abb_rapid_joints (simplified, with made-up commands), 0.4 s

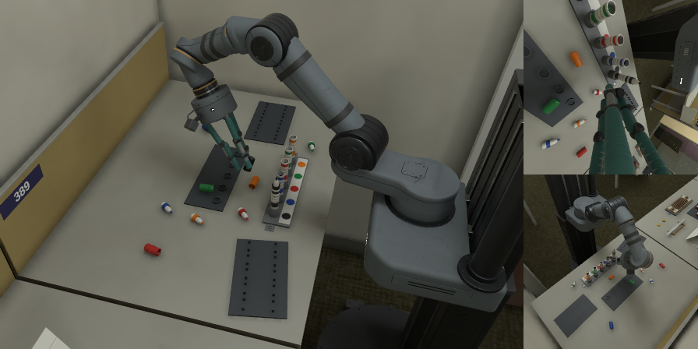R joints 10 4 43 80 -32 109 21, 488 -80 889, -51 17 -84, -83 -37 43, 25. Torso joints 672. Base. Camera 223 851 1705, 17 -73 -66, -97 -26 3
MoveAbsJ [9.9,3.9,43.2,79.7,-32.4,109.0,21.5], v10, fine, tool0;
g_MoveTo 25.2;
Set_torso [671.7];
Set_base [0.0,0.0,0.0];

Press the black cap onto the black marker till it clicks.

MoveAbsJ [2.9,3.4,38.6,92.5,-42.0,114.2,46.0], v300, fine, tool0;
g_MoveTo 21.6;
